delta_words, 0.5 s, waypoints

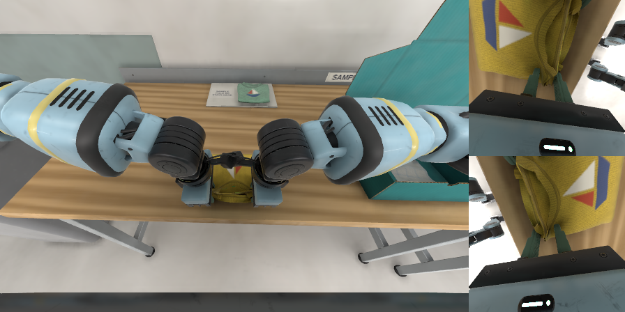R 55 384 200, -9 98 18, -1 -18 98, 29. L -64 384 200, 9 98 15, 1 15 -99, 29. Base. Head 0 50. Camera 401, 0 76 64, 100 0 0

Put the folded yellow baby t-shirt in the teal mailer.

R right 1 down 3 away 4 tipaway 0 close 5 L left 1 down 4 away 4 tipright 1 close 5 B500500500
